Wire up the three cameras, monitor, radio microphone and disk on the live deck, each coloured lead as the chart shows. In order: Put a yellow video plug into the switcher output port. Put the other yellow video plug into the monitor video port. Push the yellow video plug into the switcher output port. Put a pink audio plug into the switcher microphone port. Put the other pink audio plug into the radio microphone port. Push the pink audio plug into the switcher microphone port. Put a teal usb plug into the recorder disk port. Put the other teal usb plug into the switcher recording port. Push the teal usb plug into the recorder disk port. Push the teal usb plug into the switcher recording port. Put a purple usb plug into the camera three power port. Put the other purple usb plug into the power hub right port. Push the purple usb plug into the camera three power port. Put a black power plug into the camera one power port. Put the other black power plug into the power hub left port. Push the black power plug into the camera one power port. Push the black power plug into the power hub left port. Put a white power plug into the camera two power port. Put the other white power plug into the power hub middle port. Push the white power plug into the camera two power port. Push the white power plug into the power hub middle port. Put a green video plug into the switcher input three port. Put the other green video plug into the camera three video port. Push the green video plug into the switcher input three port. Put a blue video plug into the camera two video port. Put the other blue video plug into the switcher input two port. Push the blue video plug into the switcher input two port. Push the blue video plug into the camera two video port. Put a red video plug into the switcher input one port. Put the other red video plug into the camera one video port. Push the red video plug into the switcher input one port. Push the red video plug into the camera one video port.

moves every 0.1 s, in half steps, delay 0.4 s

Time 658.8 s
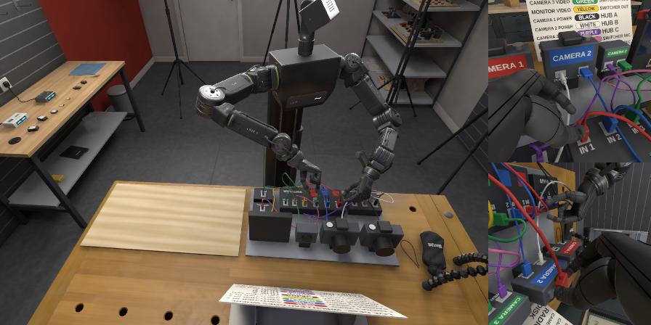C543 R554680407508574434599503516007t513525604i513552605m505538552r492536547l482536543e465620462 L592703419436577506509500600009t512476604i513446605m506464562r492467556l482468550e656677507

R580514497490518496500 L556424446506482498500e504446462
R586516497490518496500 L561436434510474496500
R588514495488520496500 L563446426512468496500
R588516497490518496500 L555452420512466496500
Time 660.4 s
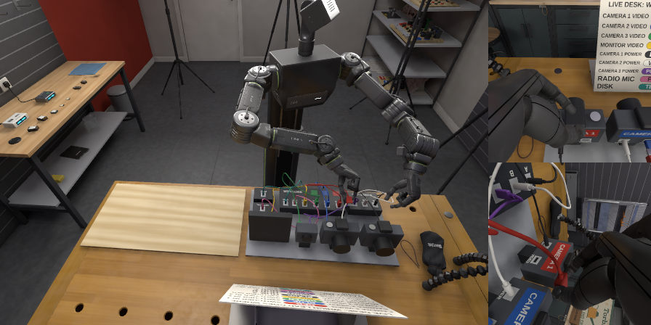C543 R587687405493566425600500491007t515525605i513552605m505538552r492536547l482536543e495638448 L613675389438579494475487596009t512476604i513446605m506464562r492467556l482468550e651653487

hold
R498498502
R496498502
hold
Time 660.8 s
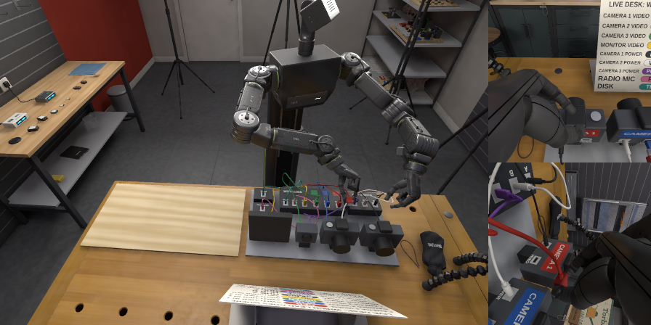C543 R587687405493566425600500491007t515525605i513552605m505538552r492536547l482536543e495638448 L613675389438579494475488596009t512476604i513446605m506464562r492467556l482468550e651653487

Rt500519493
hold
hold
R514512498
R530526490
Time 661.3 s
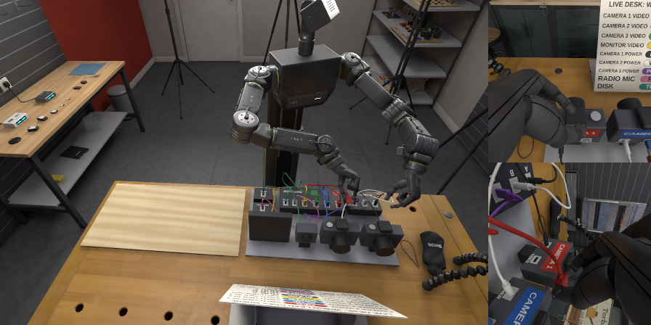C543 R587687405493566425600500491007t515525604i513552605m505538552r492536547l482536543e495638448 L613675389438579494475488596009t512476604i513446605m506464562r492467556l482468550e651653487

R552544482
R566556477
R574568475
R572574475500500500500
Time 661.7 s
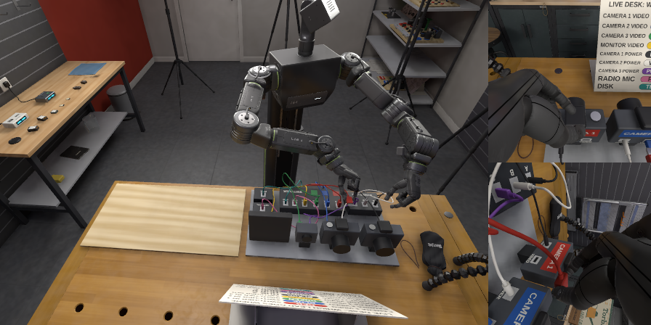C543 R588688404493566425600500491007t514525604i513552605m505538552r492536547l482536543e495638448 L613675389439579494475488596009t512476604i513446605m506464562r492467556l482468550e651653487

R560578476
R544576480
R528568486
R516554490
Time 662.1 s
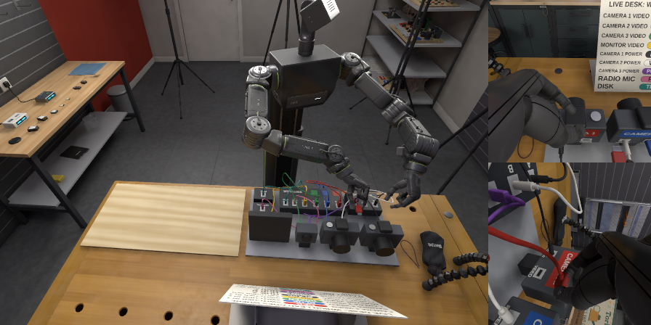C543 R599698400493566425600500491007t513525604i513552605m505538552r492536547l482536543e509646447 L613675389438579494475488596009t512476604i513446605m506464562r492467556l482468550e651653487

R506534496
hold
R500506502
Re506496500
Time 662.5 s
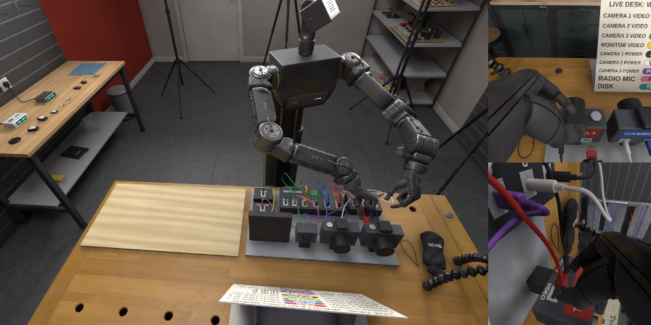C543 R605709397493566425600500491007t513525604i513552605m505538552r492536547l482536543e517653450 L613675389438579494475488596009t512476604i513446605m506464562r492467556l482468550e651653487

hold
hold
hold
hold
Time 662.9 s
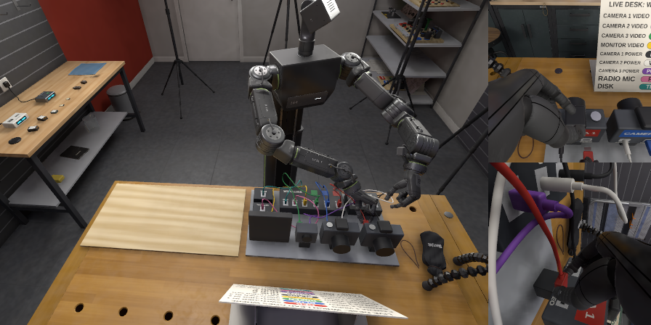C543 R606712396493566425600500491007t513525604i513552605m505538552r492536547l482536543e518655450 L613675389438579494475488596009t512476604i513446605m506464562r492467556l482468550e651653487

R498498498498500500500
R496498494496498498500
R496496488492496498500
R496496486492496498500
R496498488494496498500
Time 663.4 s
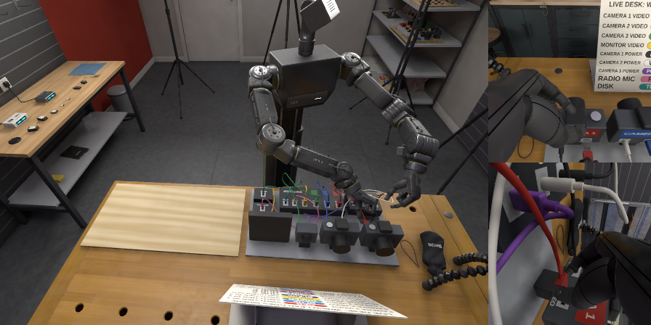C543 R606712396493566425600500491007t513525604i513552605m505538552r492536547l482536543e519654450 L613675389438579494475488596009t512476604i513446605m506464562r492467556l482468550e651653487

R496498490
R496498492
R498498492498500500500
R498498490
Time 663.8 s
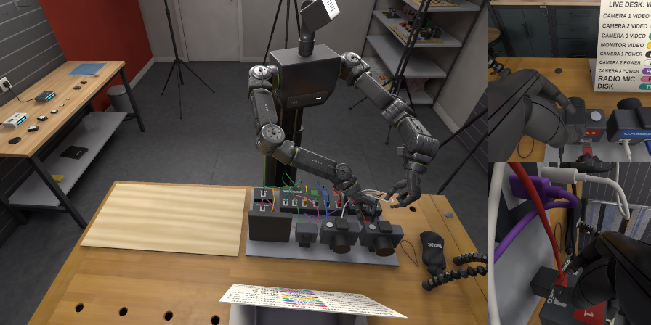C543 R606711394495563423600499493007t513525604i513552605m505538552r492536547l482536543e518655450 L613675389438579494475488596009t512476604i513446605m506464562r492467556l482468550e651653487

R498498488
R496500486
R496500484t500519493i503481492
hold
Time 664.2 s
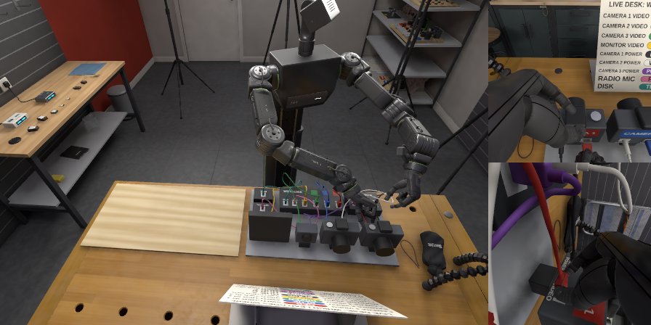C543 R606711392496563422600498493007t513525604i513552605m505538552r492536547l482536543e518655450 L613675389438579494475488596009t512476604i513446605m506464562r492467556l482468550e651653487

R494500486
hold
hold
Rt498519493i503482493
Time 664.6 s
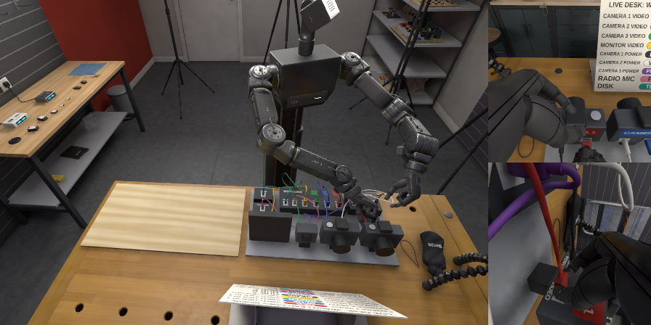C543 R606711392496562422600498494007t515525604i513552605m505538552r492536547l482536543e519655450 L614675389438579494475488596009t512476604i513446605m506464562r492467556l482468550e651653487

hold
R494502490498500502500t499524491i504478491
R494504490494498504500t499525490i504477490
R494504490492496506500
R492504488
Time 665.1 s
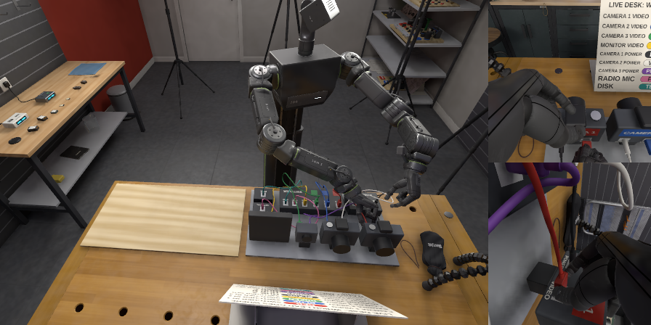C543 R606711391496562422600498494007t514525604i513551605m505538552r492536547l482536543e520655450 L614675389438579494475488596009t512476604i513446605m506464562r492467556l482468550e650653487

R494502486
R494502484
R494500484
hold
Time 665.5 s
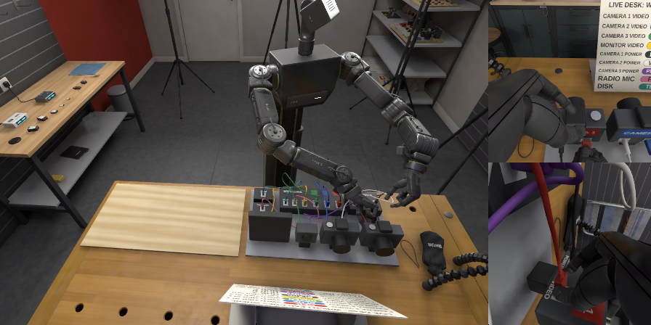C543 R606711391496561421600500495007t514525604i515551605m505538552r492536547l482536543e520655450 L613675389438579494475488596009t512476604i513446605m506464562r492467556l482468550e650653487

hold
R494502484
hold
hold
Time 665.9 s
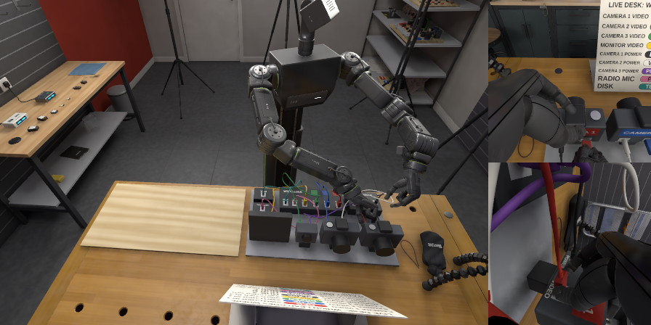C543 R606711391496560420600501496007t514525604i515551605m505538552r492536547l482536543e520655450 L613675389438579494475488596009t512476604i513446605m506464562r492467556l482468550e650653487

R494502494t498519494i501482493
R494500500t499506498i500494498
R494500500t500499500i501500500
Ri501501500
R496500500t500498500i500501500
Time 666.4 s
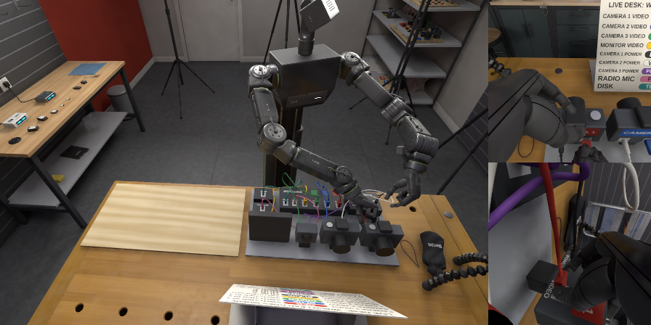C543 R606711391496560420600501496007t514525604i515551605m505538552r492536547l482536543e520655450 L613675389438579494475488596009t512476604i513446605m506464562r492467556l482468550e650653487

Rt500498500i500502500
Rt500495500i500506500m500500502r500499501l500499501
Rt499492500i499509500m500499505l500500502
Rt499494500r500500504l500499503
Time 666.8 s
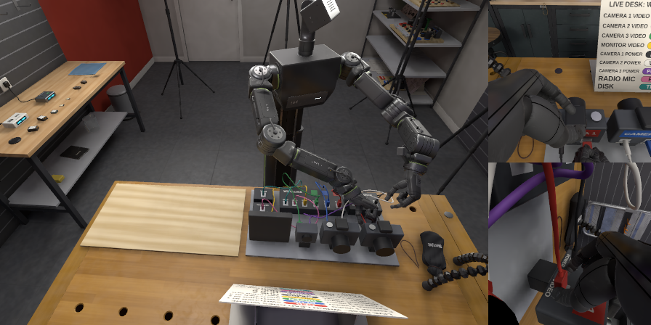C543 R605712390496560420600501495010t514523604i515553605m505538552r492536547l482536543e519655450 L613675388438579494475487596009t512476604i513446605m506464562r492467556l482468550e650653487

Rm500500505r500499504l501498505
Rt499499500i499502500m500500505r500499506l501499503
R498498504l500500502
Rm500499503r500500503l500500501
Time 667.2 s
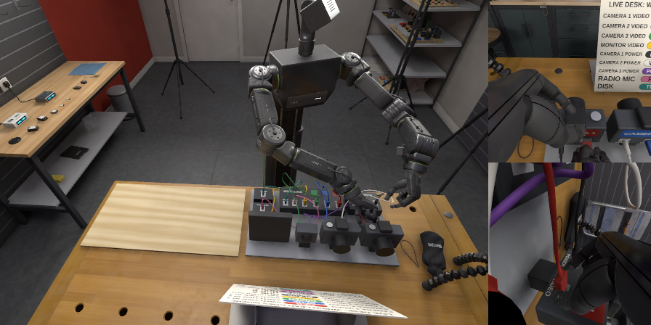C543 R605712390496560420600501495019t514517604i514561605m505537556r492535548l481535544e519655450 L613675389438579494475488596009t512476604i513446605m506464562r492467556l482468550e651653487

Rr500500502l500500501
Rm500500501
R498500506502502500500l500500501
R498504512504504498500
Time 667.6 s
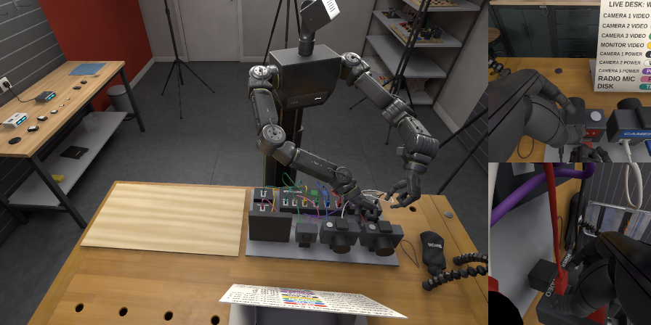C543 R605712390496560420600501495023t513515604i513564605m505537561r492534554l482534548e519655450 L613675389438579494475488596009t512476604i513446605m506464562r492467556l482468550e651653487

R498504522508506498500
R500502530510508498500l501499501
R500500530510506498500
R500500522
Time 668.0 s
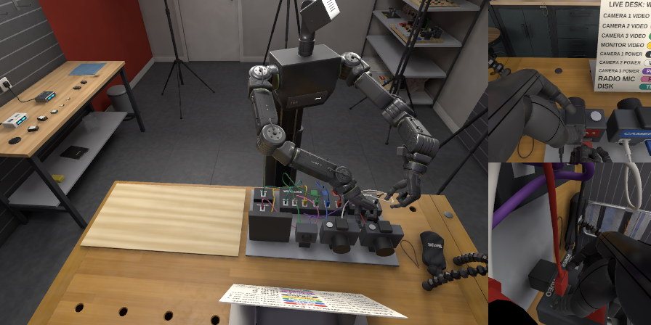C543 R605712391495560420600501495023t513515604i513564605m505537562r492534555l482534549e519655450 L613675389438579494475488596009t512476604i513446605m506464562r492467556l482468550e651653487

hold
R498498506
hold
hold
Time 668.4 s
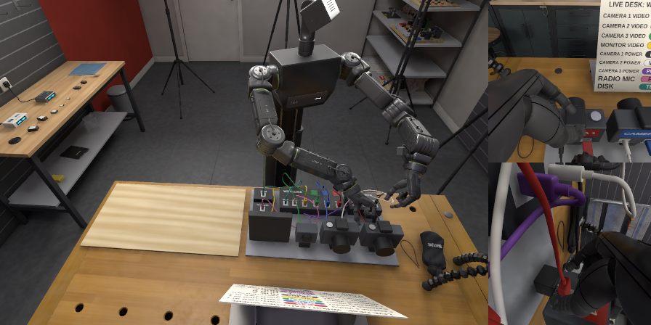C543 R605713395493564423600500491023t513515604i513564605m505537562r492534556l482533550e518655450 L613675389438579494475488596009t512476604i513446605m506464562r492467556l482468550e651653487

R498498502
hold
Rt500501500i500499500
Rt500505500i500495500
R500498502
Ri500495500
Rt500503500i500495500
Rt500503500i500495500
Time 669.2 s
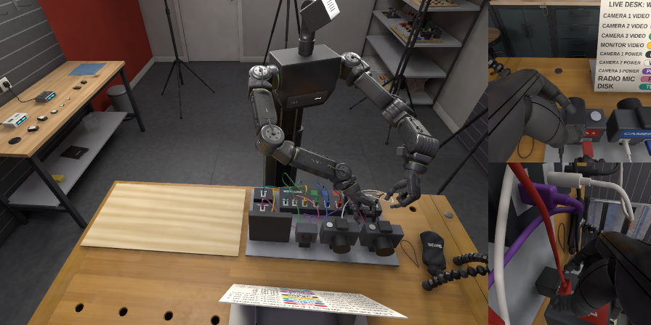C543 R605713395493565424600500491021t513516604i513562605m505537562r492534556l482533550e518655450 L613675389438579494475488596009t512476604i513446605m506464562r492467556l482468550e651653487

Rt500503500i500495500
Rt500503500i500494500
Rt500504500i500494500
Ri500494500
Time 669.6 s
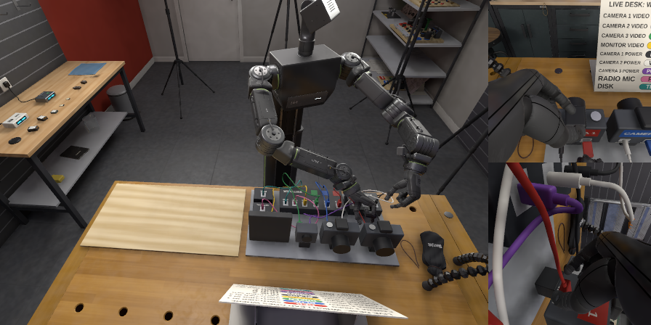C543 R605713395493565424600500491014t513520604i513557606m505537562r492534556l482533550e518655450 L613675389438579494475488596009t512476604i513446605m506464562r492467556l482468550e651653487

Rt500504500i501494500
Rt500504500i501494499
Rt500504500i501494499
Rt500504500i500499500
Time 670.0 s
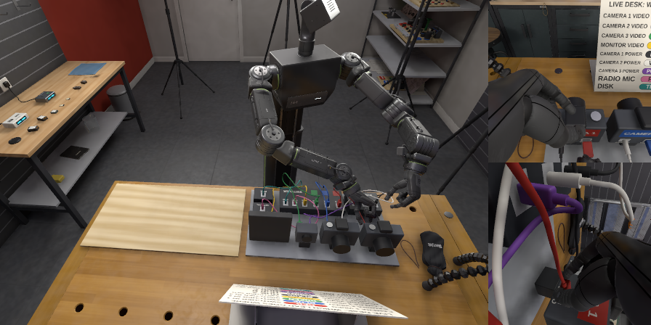C543 R605713395493565424600500491006t513524604i513550606m505537562r492534556l482533550e518655450 L613675389438579494475488596009t512476604i513446605m506464562r492467556l482468550e651653487

Rt500503499i501496499
Rt500508498i501490497m500500498r500500498l500500499
Rt500512496i502485494m500500497l500500498
Rt501512496r500500497
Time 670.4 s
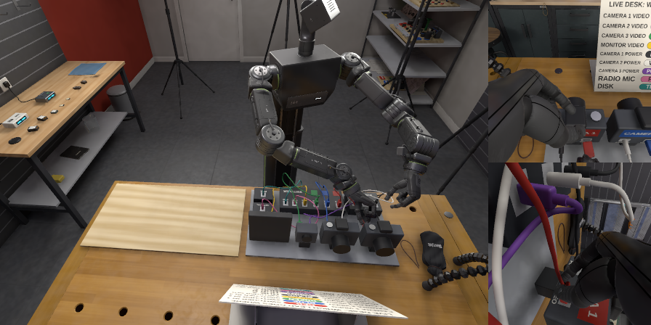C543 R605713395493565424600500491001t513527605i514545606m505537562r492534556l482533550e518655450 L613675389438579494475488596009t512476604i513446605m506464562r492467556l482468550e651653487

Rt501512496i503485494m500500497l501500498
Rr500500498l501500498
Rm500500497r500500498
Ri501488495r500500498l500500498
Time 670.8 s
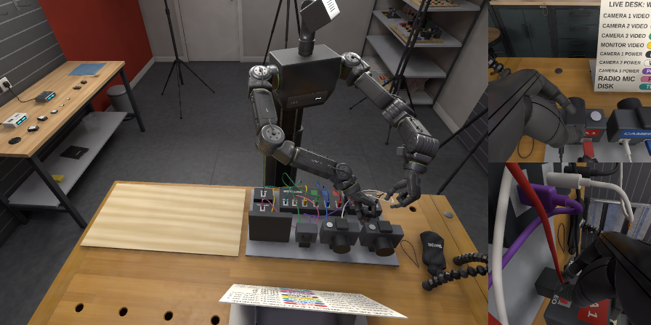C543 R605713396493565424600500491000t513529604i514545606m505537560r492534554l482533549e518655450 L613675389438579494475488596009t512476604i513446605m506464562r492467556l482468550e651653487

Rt500506498i500491497m500500497r500500498l500500498
Rt500504499i500494498r500500498
Rr500501499l500501499
Rt501506499i501494498
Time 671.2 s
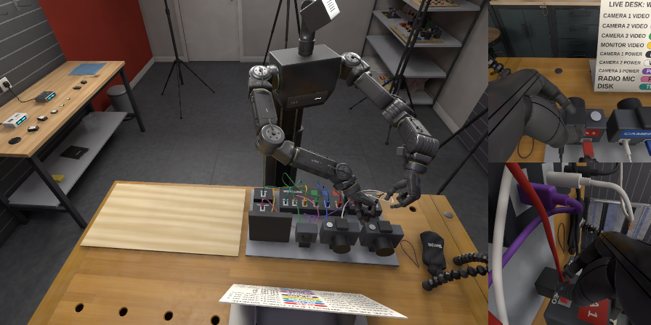C543 R605713395493565424600500491000t513530604i515543606m505537557r492534551l483533547e518655450 L613675389438579494475488596009t512476604i513446605m506464562r492467556l482468550e651653487

R498498498i501494498m500500501
R498498494
R500496490
R500496486t500509498i501493498
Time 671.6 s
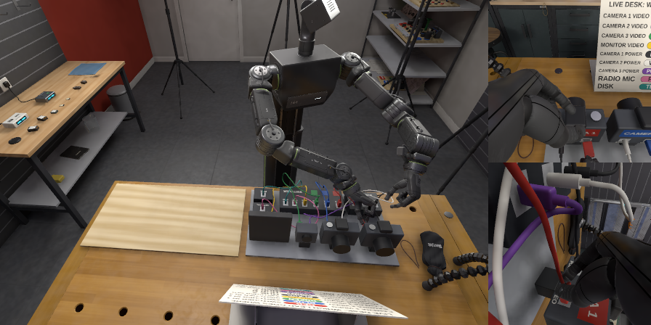C543 R605713396493565424600500491000t512528604i514542605m505537555r492534549l482534545e518655450 L613675389438579494475488596009t512476604i513446605m506464562r492467556l482468550e651653487

R498496480t500511497i501492497r499501500
R496498476t501513496i502491496m500501499r499501499l500501499
R494500472t501515496i502490496m500501498
R492502472t501516495i502489495r500501498
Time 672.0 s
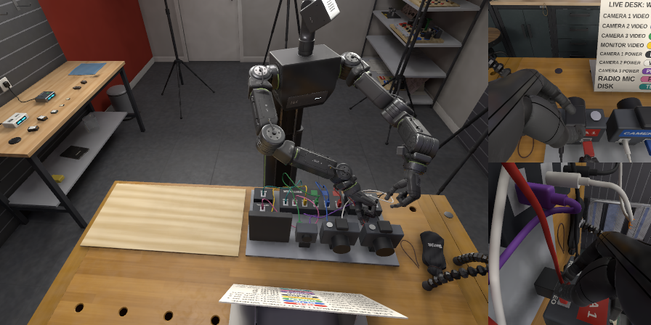C543 R606712395493565424600500491000t513528605i514541605m505537556r492534549l482534545e519655450 L613675389438579494475488596009t512476604i513446605m506464562r492467556l482468550e651653487

Rt500517495m500500498l500500499
R490500482498502500500i501488495
hold
hold
